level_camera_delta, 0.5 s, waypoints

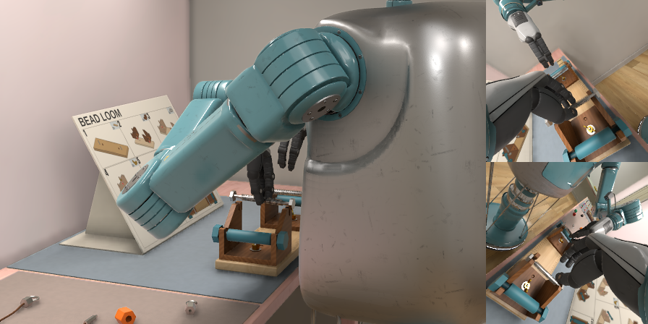R 98 307 1590, -18 98 7, -33 0 -95, 23, tips 15 28 124, 24 66 126, 6 66 125. L 36 344 1434, 15 99 -6, -35 0 -94, 9, tips 15 -34 124, 24 -57 126, 7 -58 125. Base. Camera 471, 0 19 98, 100 0 0

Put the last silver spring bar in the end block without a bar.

R500500500500500500501t500500500i500500500m500500500 L499508503499495497491t501494498i499503499m500502499 B500500500
